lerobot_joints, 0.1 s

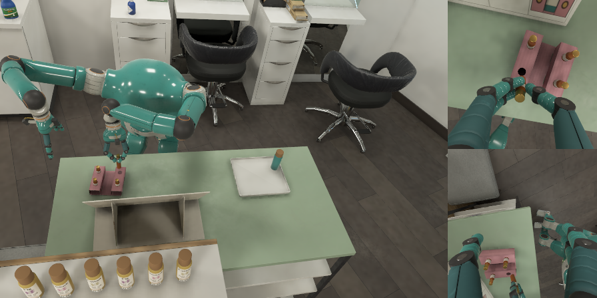R joints 140 95 -90 113 -60 97 39, 422 -292 149, -8 6 -99, -98 -17 7, 126, tips 0 -75 145, 12 74 147, -12 74 147. L joints 134 33 -76 110 -87 99 40, 415 -41 92, 30 12 -95, 41 -91 2, 5, tips 0 12 145, 12 -4 146, -12 -15 146. Torso joints 355. Base. Camera 1370 344 1265, -69 4 -73, -9 99 13
{"right_j1.pos": 140.3, "right_j2.pos": 95.3, "right_j3.pos": -90.4, "right_j4.pos": 113.3, "right_j5.pos": -60.3, "right_j6.pos": 97.3, "right_j7.pos": 38.8, "right_grip.pos": 100, "right_thumb_x.pos": 0.0, "right_thumb_y.pos": -74.8, "right_thumb_z.pos": 145.5, "right_index_x.pos": 11.5, "right_index_y.pos": 73.6, "right_index_z.pos": 146.9, "right_middle_x.pos": -11.5, "right_middle_y.pos": 73.6, "right_middle_z.pos": 147.0, "left_j1.pos": 134.5, "left_j2.pos": 33.3, "left_j3.pos": -75.7, "left_j4.pos": 110.3, "left_j5.pos": -87.5, "left_j6.pos": 98.5, "left_j7.pos": 39.7, "left_grip.pos": 4, "left_thumb_x.pos": 0.0, "left_thumb_y.pos": 12.5, "left_thumb_z.pos": 145.0, "left_index_x.pos": 11.5, "left_index_y.pos": -4.4, "left_index_z.pos": 145.8, "left_middle_x.pos": -11.5, "left_middle_y.pos": -14.7, "left_middle_z.pos": 146.4, "t1.pos": 355.4, "forward.pos": 0.0, "left.pos": 0.0, "turn_left.pos": 0.0}

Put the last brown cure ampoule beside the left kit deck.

{"right_j1.pos": 140.3, "right_j2.pos": 95.3, "right_j3.pos": -90.4, "right_j4.pos": 113.3, "right_j5.pos": -60.3, "right_j6.pos": 97.3, "right_j7.pos": 38.8, "right_grip.pos": 100, "right_thumb_x.pos": 0.0, "right_thumb_y.pos": -74.8, "right_thumb_z.pos": 145.5, "right_index_x.pos": 11.5, "right_index_y.pos": 72.9, "right_index_z.pos": 146.9, "right_middle_x.pos": -11.5, "right_middle_y.pos": 73.5, "right_middle_z.pos": 147.1, "left_j1.pos": 134.4, "left_j2.pos": 33.3, "left_j3.pos": -76.0, "left_j4.pos": 109.8, "left_j5.pos": -87.8, "left_j6.pos": 98.7, "left_j7.pos": 39.1, "left_grip.pos": 0, "left_thumb_x.pos": 0.0, "left_thumb_y.pos": 5.0, "left_thumb_z.pos": 142.5, "left_index_x.pos": 11.5, "left_index_y.pos": -3.6, "left_index_z.pos": 145.3, "left_middle_x.pos": -11.5, "left_middle_y.pos": -3.7, "left_middle_z.pos": 142.4, "t1.pos": 355.4, "forward.pos": -0.1, "left.pos": 0.1, "turn_left.pos": 0.0}
